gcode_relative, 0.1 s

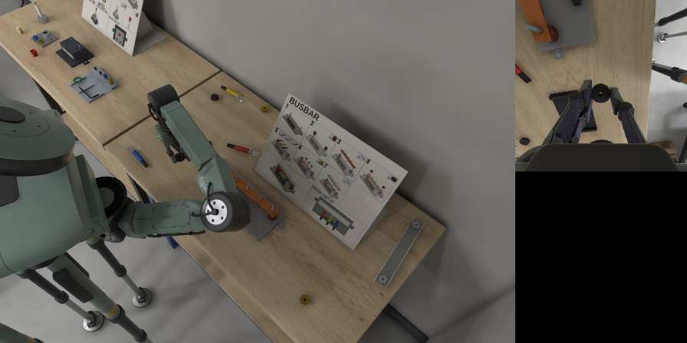R 466 157 103, 0 0 -100, -98 -18 0, 29. Base. Camera 368 -636 1086, 25 52 -82, 90 -43 0

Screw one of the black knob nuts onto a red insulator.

G91 G1 X21.9 Y-14.3 Z1.8 A0.2 B0.1 C-5.7 S18.5
